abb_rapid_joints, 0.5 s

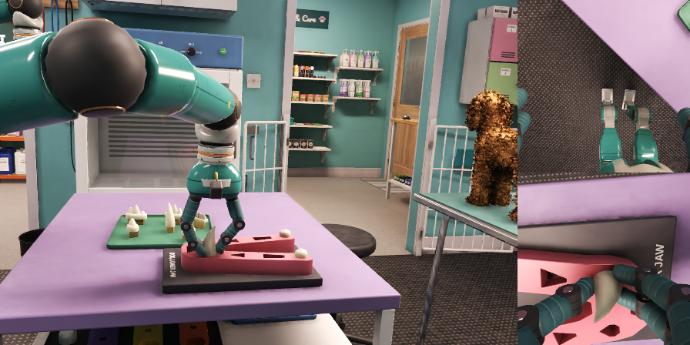R joints 109 98 -88 101 105 -79 -114, 482 -419 65, 0 4 -100, -76 65 3, 15, tips 0 -15 145, 12 16 146, -12 17 146. L joints 144 69 -87 101 -58 98 -26, 455 154 267, 0 0 -100, 0 -100 0, 126, tips 0 75 145, 12 -74 147, -12 -74 147. Torso joints 389. Camera -52 -933 332, 77 61 -18, 62 -78 4
T_ROB_R: MoveAbsJ [109.3,98.3,-88.0,100.6,104.6,-79.1,-114.3], vmax, fine, tool0;
T_ROB_R: g_MoveTo 14.5;
T_ROB_R: Set_thumb [0.0,-15.4,144.9];
T_ROB_R: Set_index [11.5,15.8,146.0];
T_ROB_R: Set_middle [-11.5,16.6,146.4];
T_ROB_L: MoveAbsJ [144.4,69.4,-86.7,101.3,-58.3,98.0,-26.3], vmax, fine, tool0;
T_ROB_L: g_MoveTo 126.1;
T_ROB_L: Set_thumb [0.0,75.1,145.4];
T_ROB_L: Set_index [11.5,-74.0,146.6];
T_ROB_L: Set_middle [-11.5,-74.0,146.6];
Set_torso [388.8];

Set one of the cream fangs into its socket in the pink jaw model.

T_ROB_R: g_MoveTo 26.8;
T_ROB_R: Set_thumb [0.0,-23.5,145.2];
T_ROB_R: Set_index [11.5,23.5,146.2];
T_ROB_R: Set_middle [-11.5,24.5,146.7];
